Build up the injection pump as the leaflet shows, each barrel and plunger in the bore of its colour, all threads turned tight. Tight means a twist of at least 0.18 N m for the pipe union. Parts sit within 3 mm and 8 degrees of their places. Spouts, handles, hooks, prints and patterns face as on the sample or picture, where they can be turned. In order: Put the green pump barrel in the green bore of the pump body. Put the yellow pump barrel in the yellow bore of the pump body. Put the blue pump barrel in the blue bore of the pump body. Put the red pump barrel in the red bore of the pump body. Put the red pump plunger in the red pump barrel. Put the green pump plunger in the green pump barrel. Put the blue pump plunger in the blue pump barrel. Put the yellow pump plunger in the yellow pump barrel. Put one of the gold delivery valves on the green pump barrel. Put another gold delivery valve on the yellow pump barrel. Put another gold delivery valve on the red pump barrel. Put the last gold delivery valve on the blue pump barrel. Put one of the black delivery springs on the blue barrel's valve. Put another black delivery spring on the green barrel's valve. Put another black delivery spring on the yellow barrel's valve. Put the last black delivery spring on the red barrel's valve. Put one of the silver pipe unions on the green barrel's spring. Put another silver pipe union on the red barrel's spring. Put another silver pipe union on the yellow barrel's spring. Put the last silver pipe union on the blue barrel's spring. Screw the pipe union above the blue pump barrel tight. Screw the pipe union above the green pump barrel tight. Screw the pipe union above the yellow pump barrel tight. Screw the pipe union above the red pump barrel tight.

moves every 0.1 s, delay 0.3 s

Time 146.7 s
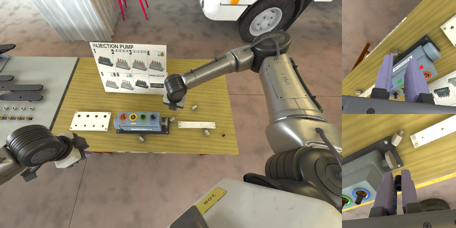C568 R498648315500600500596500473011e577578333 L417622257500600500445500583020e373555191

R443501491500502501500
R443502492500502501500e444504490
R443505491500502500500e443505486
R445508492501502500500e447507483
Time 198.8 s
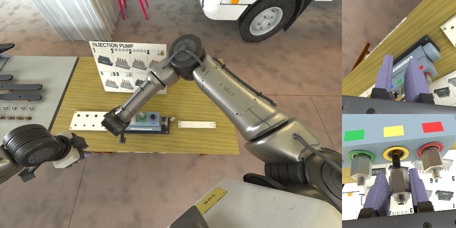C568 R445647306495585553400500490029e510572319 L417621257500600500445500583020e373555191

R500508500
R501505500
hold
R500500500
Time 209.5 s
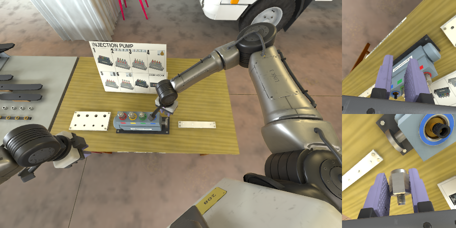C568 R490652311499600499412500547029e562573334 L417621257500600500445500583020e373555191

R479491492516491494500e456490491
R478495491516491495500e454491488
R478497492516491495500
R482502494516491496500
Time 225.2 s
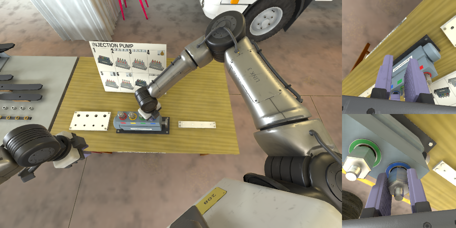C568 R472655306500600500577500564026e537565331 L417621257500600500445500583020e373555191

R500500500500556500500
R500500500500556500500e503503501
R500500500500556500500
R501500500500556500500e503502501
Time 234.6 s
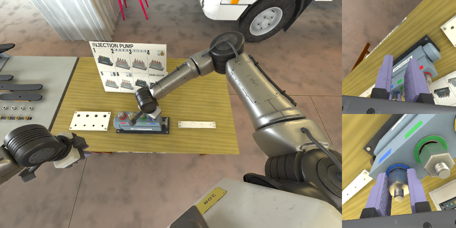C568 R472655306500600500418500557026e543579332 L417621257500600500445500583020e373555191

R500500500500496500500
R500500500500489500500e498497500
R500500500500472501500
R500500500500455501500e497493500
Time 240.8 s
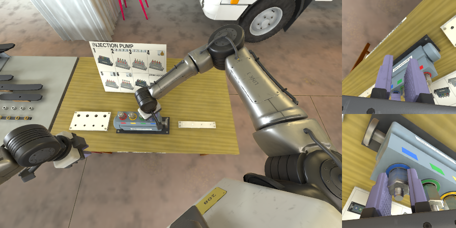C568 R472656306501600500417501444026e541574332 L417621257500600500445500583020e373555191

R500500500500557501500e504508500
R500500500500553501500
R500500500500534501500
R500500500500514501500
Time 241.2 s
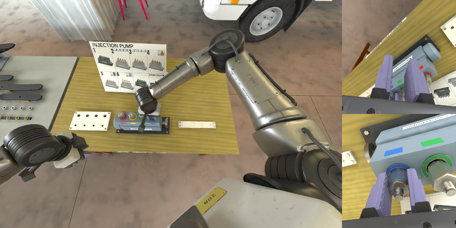C568 R472656306500600500402501519026e542577332 L417621257500600500445500583020e373555191

hold
hold
R500500500500499501512
R500500500500498501500
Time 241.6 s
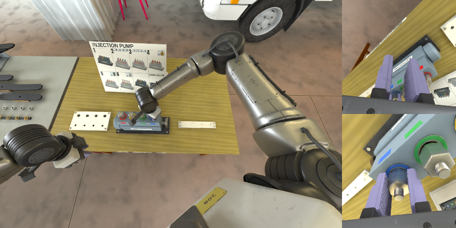C568 R472655306500600500418500557026e543579332 L417621257500600500445500583020e373555191

R500500500500495501500
R500500500500489501500
R500500500500472500500e497494500
R500500500501455500500
R499500500501445501500e496492500
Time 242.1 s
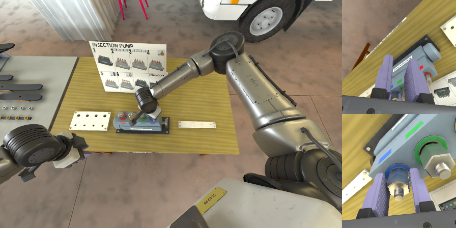C568 R472655306500600500416500554037e544579332 L417621257500600500445500583020e373555191

R500501500500443500500
R500500500500443500500e496491500
R500500500500443500500
R500499500500443500500
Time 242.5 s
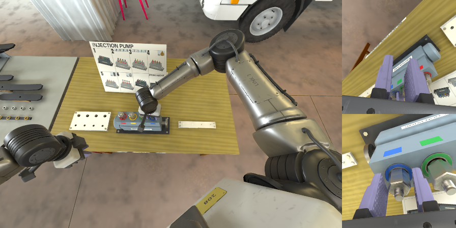C568 R472656306500600500400500503038e543577332 L417621257500600500445500583020e373555191

R500500500501443500500e497492500
R500500500501443500500
R500500500500447500500
R500500500500466500500
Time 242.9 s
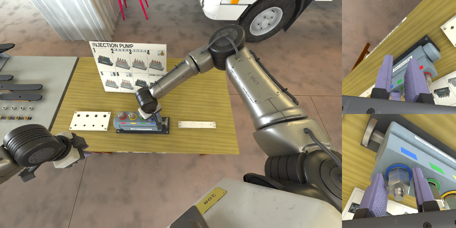C568 R472656306500600500429499430038e541574332 L417621257500600500445500583020e373555191

R500500500500486500500
hold
hold
R500500500500500500462
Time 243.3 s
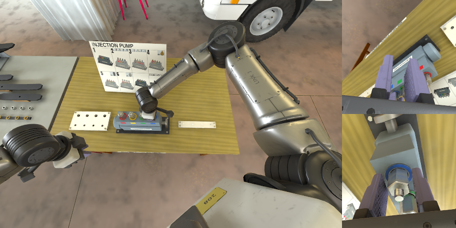C568 R472655306500600500490500401038e540571332 L417620257500600500445500583020e373555191

hold
R500500500500504500500
R500500500500510500500e499498500
R500500500500523500500
R500500500500535500500
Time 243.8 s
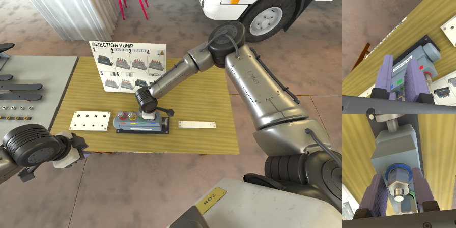C568 R472655306500600500492500400038e540571332 L417620257500600500445500583020e373555191

R500500500500542500500
R500500500500540500500e502504500
R500500500500526500500
hold
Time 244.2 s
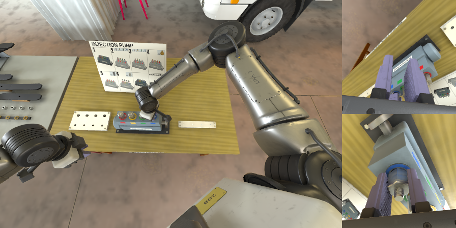C568 R472655306500600500456500410026e540571332 L417620257500600500445500583020e373555191

hold
R500500500500500500500
R500500500500504500500
R500500500500523500500
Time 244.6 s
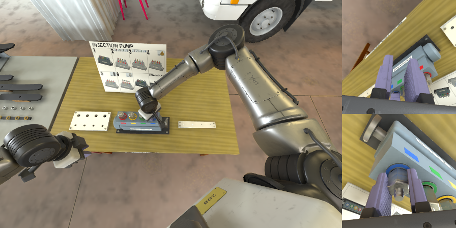C568 R472656306500600500431500427026e541573332 L417621257500600500445500583020e373555191

R500500500500540500500e501503500
R500500500500533500500
R500500500500515500500
hold
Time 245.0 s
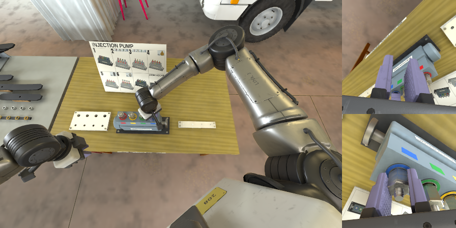C568 R472656306500600500423500436026e541574332 L417621257500600500445500583020e373555191

hold
R500500500499523500500
R500500500499542500500
R500500500499535500500e502504500
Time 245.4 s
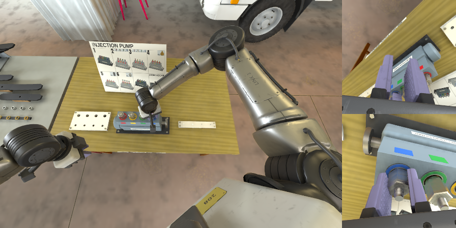C568 R472656306500600501408500462026e541575332 L417621257500600500445500583020e373555191

hold
hold
hold
R500500500500513500500
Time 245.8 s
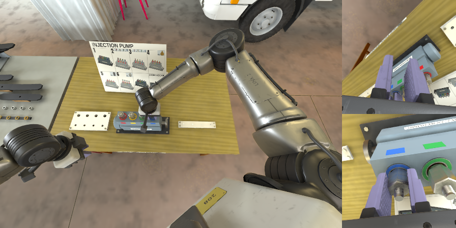C568 R472656306500600500400500501026e542576332 L417621257500600500445500583020e373555191

R500500500500523500500
R500500500500522500500
hold
hold
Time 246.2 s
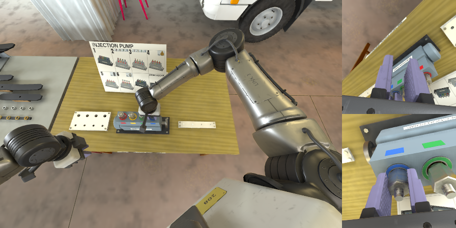C568 R472656306500600500400500504026e542576332 L417621257500600500445500583020e373555191

hold
hold
hold
R500500501
R500500502
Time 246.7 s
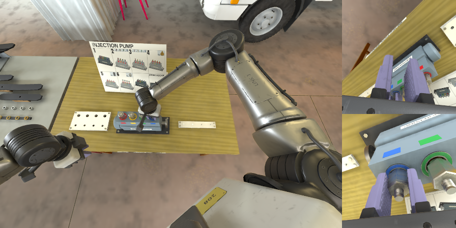C568 R472656306500600501402500518026e542577332 L417621257500600500445500583020e373555191

hold
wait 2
R500500502500504500512
hold
hold
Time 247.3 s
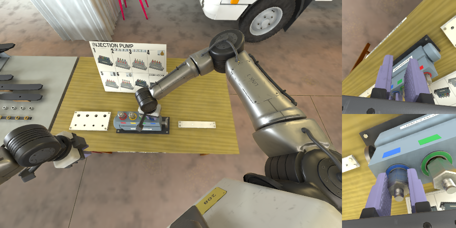C568 R472656306500600500402500519026e542577332 L417621257500600500445500583020e373555191

hold
hold
hold
hold
hold
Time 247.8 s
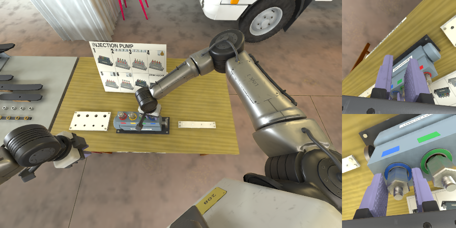C568 R472656307500600501402500522038e543577332 L417621257500600500445500583020e373555191

hold
R500482499
R499464499500499500500e505477503
R490458501500493501500e497473501
R481468501500486500500
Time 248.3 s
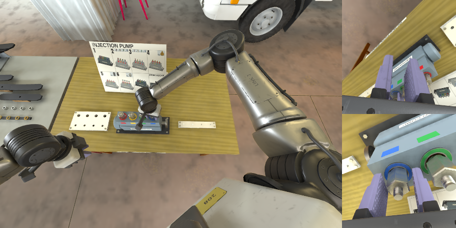C568 R472656307500600500403500523038e543577332 L417621257500600500445500583020e373555191

R471488499499482500500
R468507499499482500500
R476520499500482500500
R488524499500483500500
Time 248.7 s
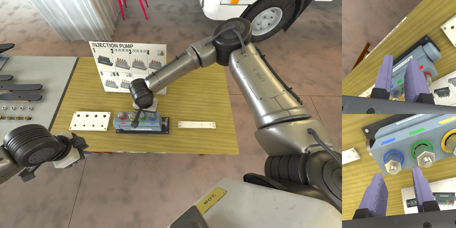C568 R468642307500600501401500513038e541569332 L417621257500600500445500583020e373555191

R496527500500489500500
R499527500500492501500
R500517500501478501500e496507498
R501507500501458501500e496497499
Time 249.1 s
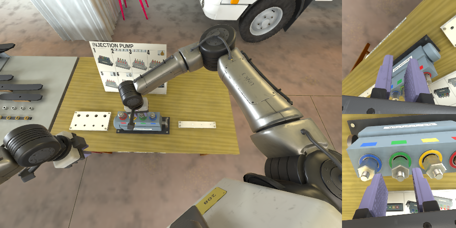C568 R459647306500600500401500488038e532573330 L417621257500600500445500583020e374555191

R500500501501447500500
R500500500500445500500
R500500500500445500500
R500500500500444500500e499495500
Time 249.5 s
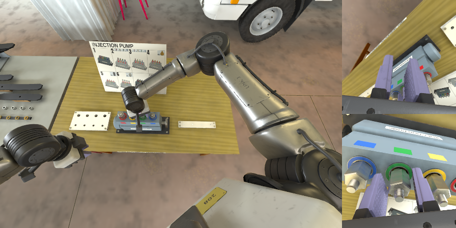C568 R459654306499600500410500456038e531576329 L417621257500600500445500583020e373555191

R500500500501444500500
R500499500501444500500
R500500500500444500500e499495500
R500500500500445500500
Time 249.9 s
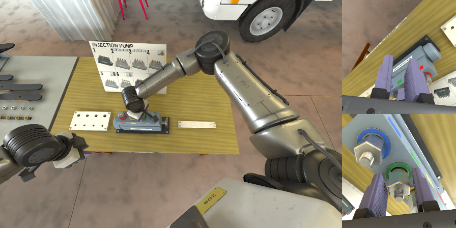C568 R459654306500600500458499409038e530575329 L417621257500600500445500583020e373555191

R500500500500445500500
R500500500501444500500e500496500
R500500500500444501500
R500499500500444501500
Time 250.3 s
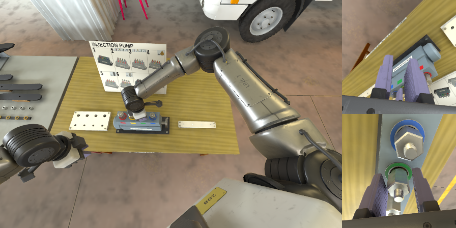C568 R459654306500600500544500410038e529573329 L417620257500600500445500583020e373555191

R500500500501444500500e497497499
R500500500501444500500
R499500500501445500500
R500501500500445500500e500498500
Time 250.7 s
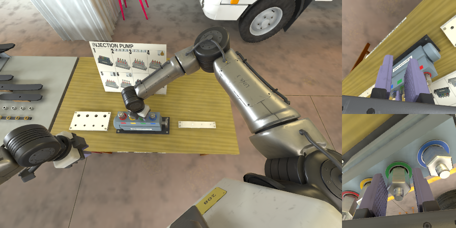C568 R458654306499600499591500459038e529573329 L417621257500600500445500583020e373555191

R501500500500444500500
R500500500500447500500
R500499500500466501500e499497500
hold
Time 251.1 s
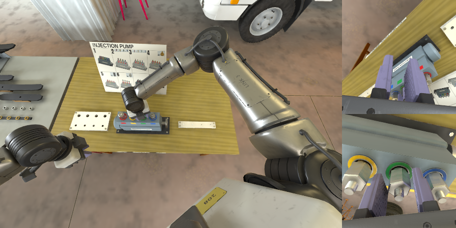C568 R459655306500600500590500544038e528572328 L417621257500600500445500583020e373555191

R500500500500498500500
hold
hold
R500500500501500500462
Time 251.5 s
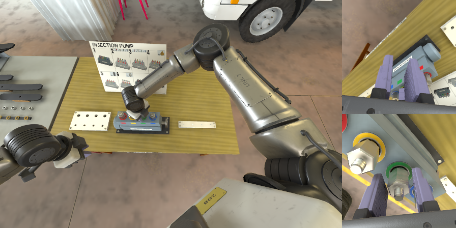C568 R459654306499600500558501582038e528571328 L417621257500600500445500583020e373555191

R500500501
R500500501500503500500
R500500500500510500500
R500500500500527500500
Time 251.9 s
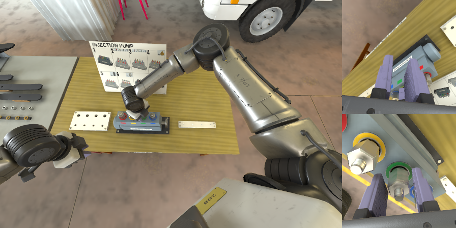C568 R459654306500600500557500582038e528570328 L417621257500600500445500583020e373555191

R500500500500544500500
R500500500499554500500e500501500
R500500500500555500500
R499500500500555500500
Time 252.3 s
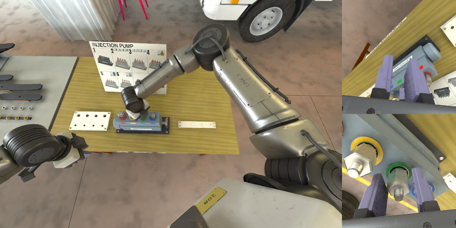C568 R458654306500600500570500571038e528571328 L417621257500600500445500583020e373555191

R500500501500556500500e500501500
R500500501500556500500
R500500501500555500500
R500500501499555500500
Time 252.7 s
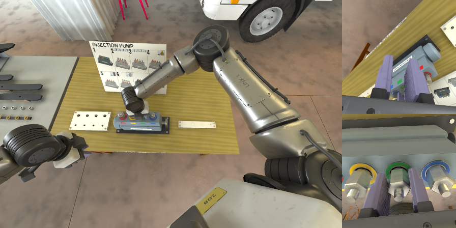C568 R458655306500600500600500502030e528572328 L417621257500600500445500583020e373555191

R500500501499555500500e500501500
R500500500499555500500
R500500500500556500500
R500500500500556500500
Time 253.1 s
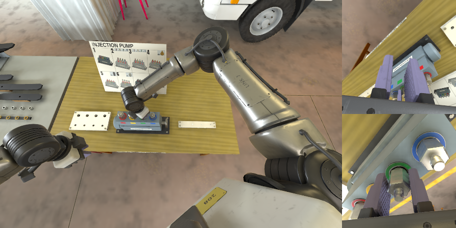C568 R458654306500600501572500431029e529573329 L417620257500600500445500583020e373555191

R500500500499556501500e504504501
R500500500499555501500
R500500500499555500500e501503500
R500500500499556500500
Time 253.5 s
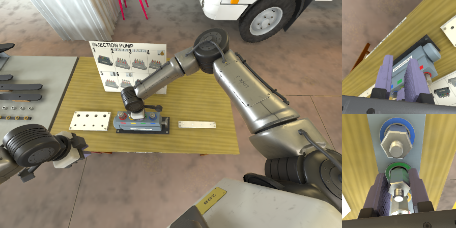C568 R458654306500600501503501400029e529574329 L417620257500600500445500583020e373555191

R500500500500555501500
R500500500500555501500e504504501
R500500500499555501500
R500500500499555501500e503501501
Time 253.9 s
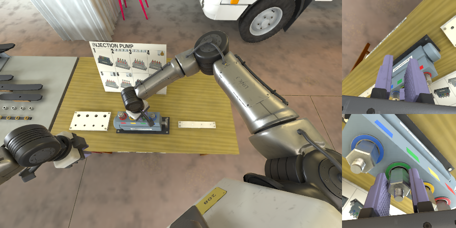C568 R458655307500600501431501428029e530576329 L417621257500600500445500583020e373555191

R500500500500555501500
R500500500500555501500
R500500500500552501500
R500500500500534501500
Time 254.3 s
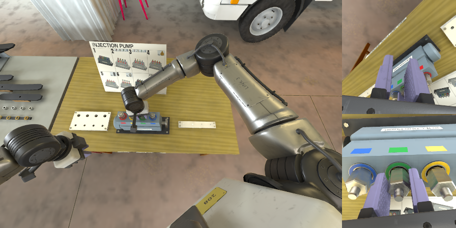C568 R458655307501600501400501497029e530578329 L417621257500600500445500583020e373555191

R500500500500514501500
Re499498500
hold
hold
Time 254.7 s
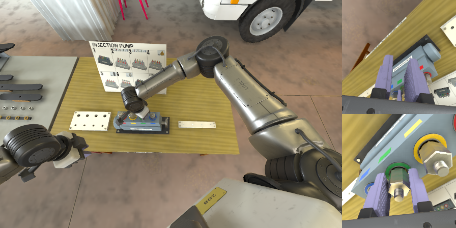C568 R459655307501600500420501560029e531580329 L417621257500600500445500583020e373555191

R500500500500499501510
R500500500500498501509
R500500500500495501500
R499500500500489501500
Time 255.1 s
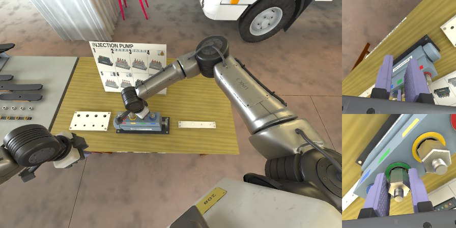C568 R459655307501600500421501562029e531579329 L417621257500600500445500583020e373555191

R500500500500472501500
R500500500500456501500e498495500
R500500500500446501500
R500500500500444501500
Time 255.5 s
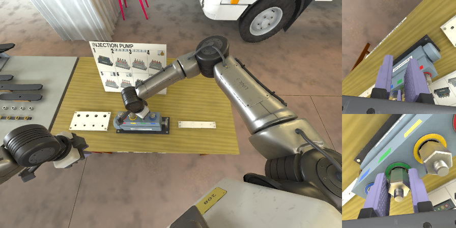C568 R459655307501600500417501555029e531579329 L417621257500600500445500583020e373555191

R500500500500444500500e498494500
R500500500500444500500
R499499500500444500500
R500500500500444500500e499495500
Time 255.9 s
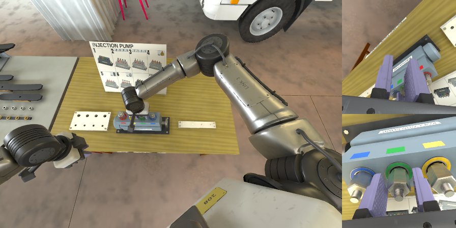C568 R458655307500600500400500499038e531578329 L417621257500600500445500583020e373555191

R500500500501444500500
R500500500501444500500
R500500500500444500500e499495500
R500500500500444500500
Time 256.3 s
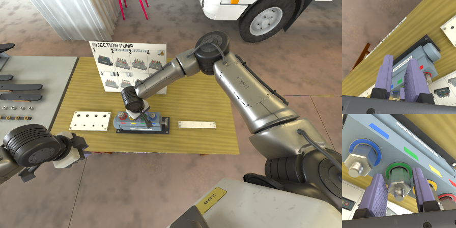C568 R458655307500600500438500422038e530576329 L417621257500600500445500583020e373555191

R500500500500444500500
R500500500500444500500
R500500500500444500500e499495500
R500500500501444500500
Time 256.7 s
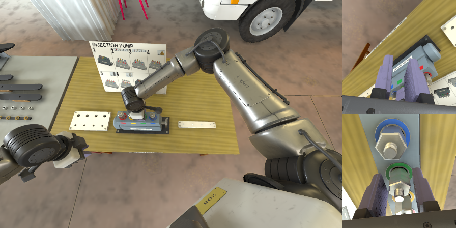C568 R458655307500600500502500400038e529574329 L417621257500600500445500583020e373555191

R500500500501444500500
R500500500501444500500e497496499
R500500500500444500500
R500499500500444500500
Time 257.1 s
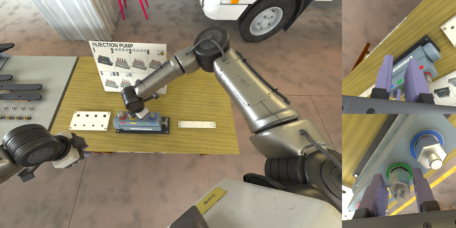C568 R458654307500600500579500439038e529572328 L417620257500600500445500583020e373555191

R500500500500444500500e497498499
R500500500501443500500
R499500500501444500500
R500501500500444500500
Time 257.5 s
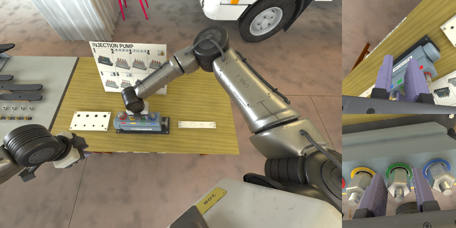C568 R458655307500600500599500513038e528572328 L417621257500600500445500583020e373555191

R500500500500444500500e497497499
R501500500500448500500
R500499500500466500500
R500500500500486500500
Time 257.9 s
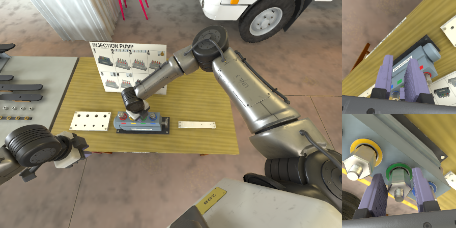C568 R458655307500600501568500574038e528572328 L417621257500600500445500583020e373555191

R500500500
hold
R500500500500501500462
R500500500500507500500
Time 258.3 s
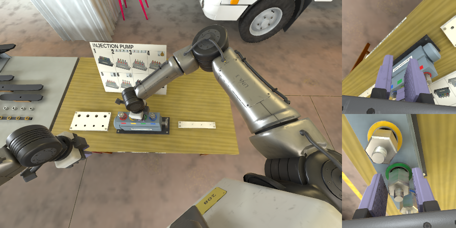C568 R458656307500600500514500599038e528571328 L417622257500600500445500583020e373556191

R500500499500513499500
R500500499500514499500
R500500500500515500500
R500500500500528500500
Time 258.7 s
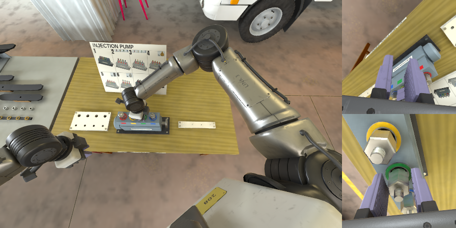C568 R458656307500600500520500598031e528571328 L417622257500600500445500583020e373556191

R500500500500544500500e500499500
R500500500500554500500
R500500500500556500500
R500500499500556500500e503502501
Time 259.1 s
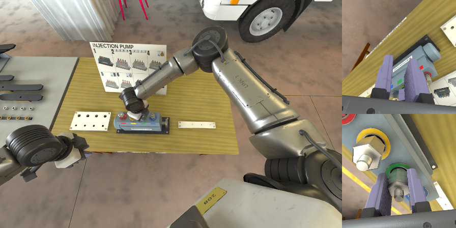C568 R458656307500600500550500586026e528572328 L417622257500600500445500583020e373556191

R500500499500556500500
R500500499500556500500
R500500499500556500500e501503500
R500500500500556500500
